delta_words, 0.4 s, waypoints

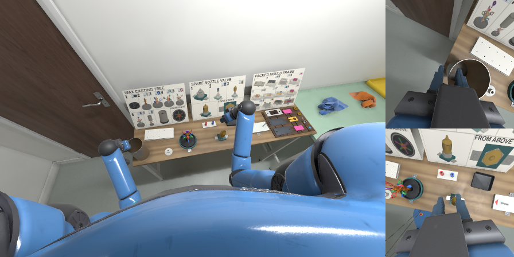R 197 657 454, -21 91 36, 87 0 50, 30. L -403 725 294, -18 91 38, 90 0 43, 30. Base. Camera 875, 0 86 51, 100 0 0

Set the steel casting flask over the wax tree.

R right 0 L down 19 near 1 tipaway 0 B500500500
